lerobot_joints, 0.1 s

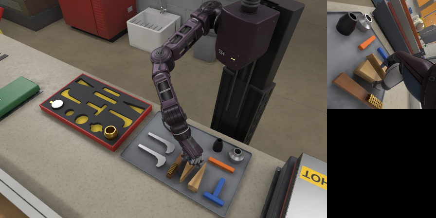R joints 73 -1 -91 64 96 -47 -57, 491 197 61, 23 8 -97, -33 94 0, 29, tips 13 11 104, 13 67 105, 5 37 62, -9 34 55, -18 32 50. Torso joints 741. Base. Camera 861 504 849, -42 -54 -73, -78 62 0
{"j1.pos": 72.9, "j2.pos": -0.8, "j3.pos": -91.2, "j4.pos": 64.5, "j5.pos": 95.8, "j6.pos": -47.4, "j7.pos": -56.9, "grip.pos": 35, "thumb_x.pos": 12.7, "thumb_y.pos": 11.0, "thumb_z.pos": 104.4, "index_x.pos": 12.5, "index_y.pos": 67.4, "index_z.pos": 105.3, "middle_x.pos": 5.1, "middle_y.pos": 36.7, "middle_z.pos": 62.1, "ring_x.pos": -8.9, "ring_y.pos": 33.5, "ring_z.pos": 55.3, "little_x.pos": -17.9, "little_y.pos": 32.5, "little_z.pos": 49.8, "t1.pos": 741.4, "forward.pos": 0.0, "left.pos": 0.0, "turn_left.pos": 0.0}

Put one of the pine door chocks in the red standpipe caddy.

{"j1.pos": 72.6, "j2.pos": -0.7, "j3.pos": -91.3, "j4.pos": 64.5, "j5.pos": 95.5, "j6.pos": -47.0, "j7.pos": -56.8, "grip.pos": 35, "thumb_x.pos": 12.7, "thumb_y.pos": 10.7, "thumb_z.pos": 104.9, "index_x.pos": 12.6, "index_y.pos": 67.3, "index_z.pos": 105.4, "middle_x.pos": 5.1, "middle_y.pos": 36.3, "middle_z.pos": 62.0, "ring_x.pos": -9.0, "ring_y.pos": 33.6, "ring_z.pos": 55.5, "little_x.pos": -17.7, "little_y.pos": 32.5, "little_z.pos": 50.0, "t1.pos": 741.3, "forward.pos": 0.1, "left.pos": 0.0, "turn_left.pos": 0.0}
